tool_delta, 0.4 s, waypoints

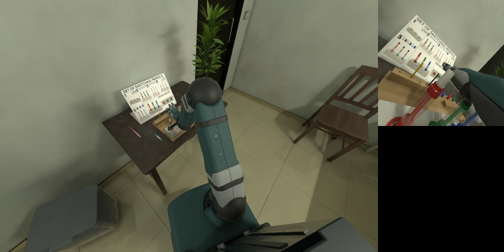R -110 649 652, -20 89 42, -28 -46 84, 29, tips 55 104 74, 27 143 97, 4 153 102. Base. Camera 728, 0 75 66, 100 0 0

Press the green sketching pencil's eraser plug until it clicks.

R500513477498500501499t501500499i500500500m500500500 B500500500
